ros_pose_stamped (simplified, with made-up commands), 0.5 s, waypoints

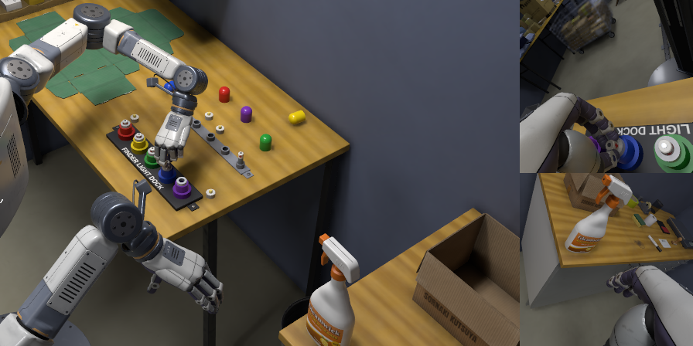R 564 -268 306, 0 0 -100, 100 0 0, 96, tips 15 -12 123, 21 106 124, 4 106 125, -13 107 122, -28 104 102. L 399 320 71, -1 -4 -100, 26 96 -4, 7, tips 14 -34 124, 24 -57 125, 6 -56 125, -11 -43 55, -22 -42 51. Base. Camera 747 -1085 1393, -5 73 -69, 99 12 5
right_pose: {position: {x: 0.5644, y: -0.2681, z: 0.3065}, orientation: {x: -0.707, y: -0.707, z: 0.000, w: 0.000}}
right_gripper: {position: 0.0960}
right_thumb: {thumb_x: 0.0149, thumb_y: -0.0120, thumb_z: 0.1231}
right_index: {index_x: 0.0211, index_y: 0.1056, index_z: 0.1242}
right_middle: {middle_x: 0.0039, middle_y: 0.1063, middle_z: 0.1253}
right_ring: {ring_x: -0.0125, ring_y: 0.1067, ring_z: 0.1216}
right_little: {little_x: -0.0281, little_y: 0.1044, little_z: 0.1022}
left_pose: {position: {x: 0.3989, y: 0.3204, z: 0.0712}, orientation: {x: -0.134, y: -0.991, z: 0.021, w: 0.004}}
left_gripper: {position: 0.0071}
left_thumb: {thumb_x: 0.0144, thumb_y: -0.0341, thumb_z: 0.1244}
left_index: {index_x: 0.0238, index_y: -0.0568, index_z: 0.1255}
left_middle: {middle_x: 0.0061, middle_y: -0.0557, middle_z: 0.1252}
left_ring: {ring_x: -0.0105, ring_y: -0.0433, ring_z: 0.0554}
left_little: {little_x: -0.0221, little_y: -0.0418, little_z: 0.0507}
base: {forward: 0.0000, left: 0.0000, turn_left: 0.000}

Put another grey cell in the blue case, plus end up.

right_pose: {position: {x: 0.5646, y: -0.2678, z: 0.3066}, orientation: {x: -0.707, y: -0.707, z: 0.000, w: 0.000}}
left_pose: {position: {x: 0.3991, y: 0.3207, z: 0.0707}, orientation: {x: -0.134, y: -0.991, z: 0.021, w: 0.004}}
left_gripper: {position: 0.0150}
left_thumb: {thumb_x: 0.0143, thumb_y: -0.0316, thumb_z: 0.1233}
left_index: {index_x: 0.0236, index_y: -0.0626, index_z: 0.1251}
left_middle: {middle_x: 0.0061, middle_y: -0.0605, middle_z: 0.1250}
left_ring: {ring_x: -0.0108, ring_y: -0.0437, ring_z: 0.0552}
left_little: {little_x: -0.0216, little_y: -0.0418, little_z: 0.0507}
base: {forward: 0.0000, left: -0.0001, turn_left: 0.000}
